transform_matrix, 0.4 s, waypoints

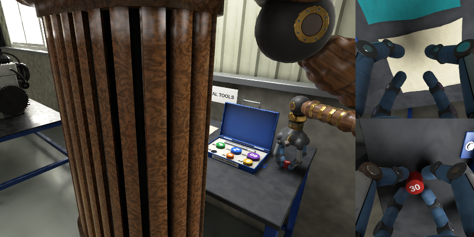R 634 -157 24, 0 0 -100, 66 75 0, 37, tips 0 -27 179, 29 0 179, 0 30 179, -29 0 179. L 560 421 157, 0 0 -100, -58 82 0, 53, tips 0 36 179, 36 0 179, 0 -36 179, -36 0 179. Base. Camera -367 -380 579, 69 64 -36, 68 -73 1
right matrix: -0.749 0.663 -0.002 0.634 0.663 0.749 -0.002 -0.157 0.000 -0.002 -1.000 0.024; gripper: 0.037; thumb: 0.000 -0.027 0.179; index: 0.029 0.000 0.179; middle: 0.000 0.030 0.179; ring: -0.029 0.000 0.179
left matrix: -0.816 -0.577 0.001 0.560 -0.577 0.816 -0.002 0.421 0.000 -0.002 -1.000 0.157; gripper: 0.053; thumb: 0.000 0.036 0.179; index: 0.036 0.000 0.179; middle: 0.000 -0.036 0.179; ring: -0.036 0.000 0.179
base: 0.000 0.000 0.000

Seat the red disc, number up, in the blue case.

right matrix: -0.749 0.662 -0.002 0.634 0.662 0.749 0.004 -0.158 0.004 0.002 -1.000 0.025; gripper: 0.027; thumb: 0.000 -0.023 0.179; index: 0.020 0.000 0.179; middle: 0.000 0.023 0.179; ring: -0.021 0.000 0.179
left gripper: 0.052; index: 0.037 0.000 0.179; middle: 0.000 -0.036 0.178; ring: -0.037 -0.001 0.179
